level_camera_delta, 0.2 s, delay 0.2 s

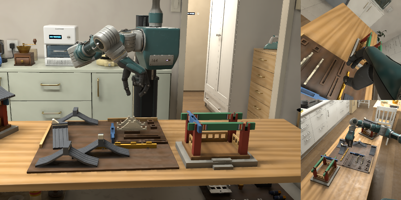R -50 283 1200, -1 100 1, 99 1 12, 29, tips 15 25 124, 24 68 126, 6 68 126, -10 40 66, -22 39 60. Base. Camera 480, 1 25 97, 100 -3 0

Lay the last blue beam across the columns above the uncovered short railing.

R440545528500500500499t500500500i500499500r500500500l500500500 B500500499
